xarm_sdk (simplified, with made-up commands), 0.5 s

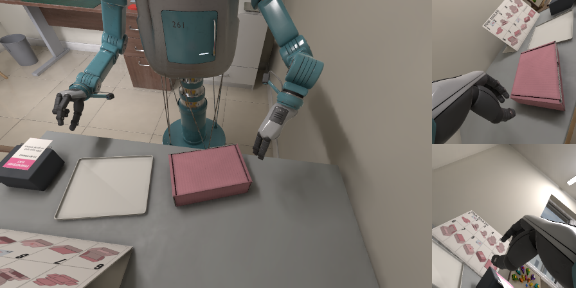R 447 -407 874, 88 -10 -46, 46 -5 89, 22, tips 15 21 124, 15 72 125, 6 43 74. L 614 168 892, 0 0 -100, -77 64 0, 26, tips 15 -26 125, 21 -67 125, 4 -67 126. Base. Camera 942 -35 1333, -62 13 -77, 14 99 5
right.set_servo_cartesian([447.2, -406.8, 874.0, 117.3, 0.2, 83.6])
right.set_gripper_position(195)
right.move_thumb(15.2, 20.7, 123.8)
right.move_index(15.5, 72.3, 125.0)
right.move_middle(6.1, 43.4, 74.2)
left.set_servo_cartesian([613.7, 168.5, 891.8, -179.8, 0.0, -129.6])
left.set_gripper_position(226)
left.move_thumb(14.9, -26.3, 124.7)
left.move_index(20.9, -66.7, 125.3)
left.move_middle(4.0, -66.9, 125.6)
base.move(0.0, 0.0, 0.0)

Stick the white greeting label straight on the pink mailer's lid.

right.set_servo_cartesian([404.1, -498.8, 855.9, 116.0, 0.2, 76.0])
right.move_thumb(15.3, 20.7, 123.8)
right.move_index(15.4, 72.3, 125.0)
right.move_middle(6.0, 43.4, 74.3)
left.set_servo_cartesian([613.8, 168.5, 891.7, -179.8, 0.0, -129.6])
left.move_thumb(14.7, -26.3, 124.8)
left.move_index(20.9, -66.9, 125.3)
left.move_middle(4.0, -67.1, 125.6)
base.move(0.1, 0.0, 0.0)
